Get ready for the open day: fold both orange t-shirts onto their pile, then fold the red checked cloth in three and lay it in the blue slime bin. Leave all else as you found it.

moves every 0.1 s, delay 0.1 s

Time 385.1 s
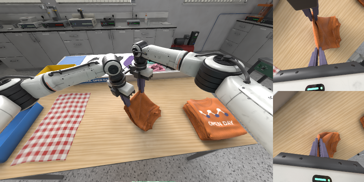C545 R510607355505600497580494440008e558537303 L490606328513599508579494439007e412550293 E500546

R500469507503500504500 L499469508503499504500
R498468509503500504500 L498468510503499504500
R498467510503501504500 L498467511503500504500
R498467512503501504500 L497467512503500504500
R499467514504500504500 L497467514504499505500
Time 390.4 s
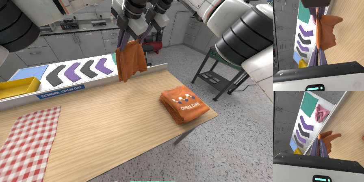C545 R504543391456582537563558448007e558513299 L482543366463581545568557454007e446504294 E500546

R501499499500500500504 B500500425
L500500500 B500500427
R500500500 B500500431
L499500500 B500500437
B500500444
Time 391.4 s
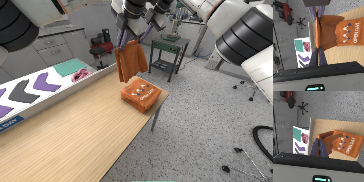C545 R504543391455581537563558448007e558513300 L482543366463581545568557454007e445504294 E500546

R498500500
hold
hold
hold
hold
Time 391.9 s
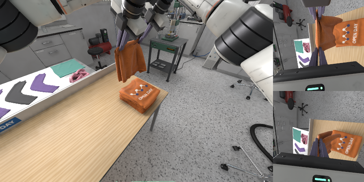C545 R504543391456582537563558448007e558513299 L481543366463581545568557454007e445504295 E500546

hold
hold
hold
hold
hold
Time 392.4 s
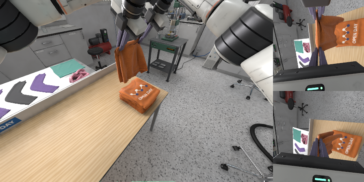C545 R504543391456582537563558448007e558513299 L481543366463581545568557454007e445504295 E500546

hold
hold
hold
hold
hold
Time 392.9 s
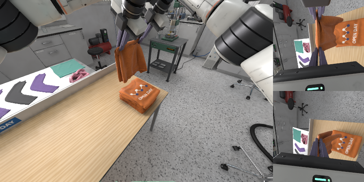C545 R504543391456582537563558448007e558513299 L481543366463581545568557454007e445504295 E500546

hold
hold
hold
hold
hold
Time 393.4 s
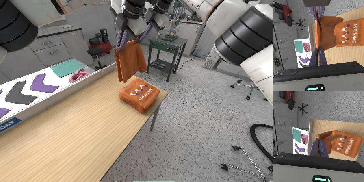C545 R504543391456582537563558448007e558513299 L481543366463581545568557454007e445504295 E500546

hold
hold
hold
hold
hold
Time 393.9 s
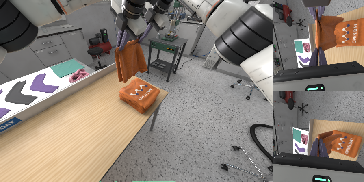C545 R504543391456582537563558448007e558513299 L481543366463581545568557454007e445504295 E500546

hold
hold
hold
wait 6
R495501503501500502500 L496501503501500502500
R490503506502500503500 L491503505503499503500
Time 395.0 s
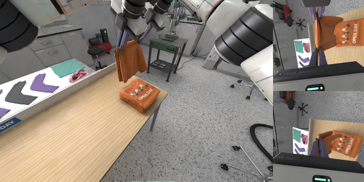C545 R504543391456582537563558448007e558513299 L481543366463581545568557454007e445504295 E500546

R488505509503500504500 L489505507503499504500
R487505510504500504500 L488506507503499504500
R487506510504499505500 L488506508504498505500
R486507510504499505500 L488507508505498505500
R486510511505500505500 L488510509505499505500
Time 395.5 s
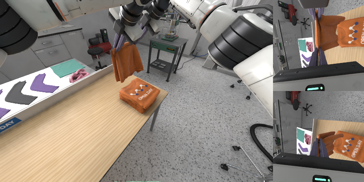C545 R497546395449576541559565452007e556517300 L475546370456575549565564459007e443506295 E500546

R485513511505500505500 L486513510504499506500
R487515511504500505500 L488516510504499505500
R488518510504500505500 L489519509504499505500
R491520508504500505500 L490520507504499505500
R494521506504500505500 L494521505503500504500
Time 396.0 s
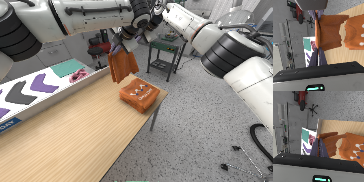C545 R490554401443567546553574458007e557524302 L468554375448566554559573466007e441511297 E500546

R499519502 L498519502502500503500
R503517498501500502500 L502517498e503505502
R508515494500500500500 L508515493500500499500
R513513490498500498500 L513513490499500498500
R516511487498500498500 L516512487498500498500
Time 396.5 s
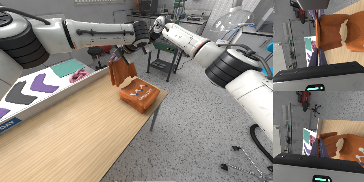C545 R490564401440563549549578460007e566533303 L468564375445563556556577469007e441515298 E500546

R518512485498500498500 L518511484497500498500
R520513483497500497500 L520512483497500497500
R521514482497499497500 L521514483497500497500
R521515482497499497500 L521515482497501497500
R521516483497500497500 L521516482498501497500
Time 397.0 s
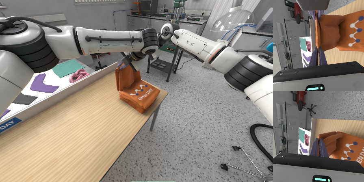C545 R500571393443568546553573457007e582536301 L479571367449568553560572465007e446518299 E500546

R520516483497500497500 L519516483498500497500
R519516484497500497500 L519516484497500497500e511505500
R517514486497500497500 L518514486497501497500e510504500
R515512487 L515512488498501498500e508505500
R509508492499500499500 L508508493
